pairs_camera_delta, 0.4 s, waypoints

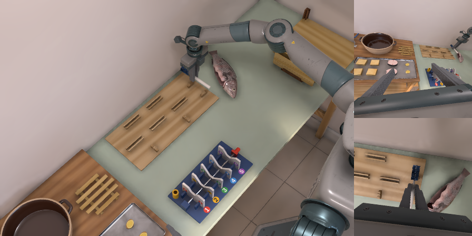R 75 -183 1935, 1 55 84, 67 -62 40, 12. L -64 391 1310, -38 -25 89, 64 -76 6, 128. Base. Camera 1619, -3 -55 -84

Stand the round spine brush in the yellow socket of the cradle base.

R: position x=-16 y=+31 z=-77 rotation rx=-5.3 ry=-17.1 rz=-3.2 grip=-12 | L: position x=+0 y=+0 z=+0 rotation rx=+0.0 ry=+0.0 rz=+0.0 | base forward=+0 left=+0 turn_left=+0.0
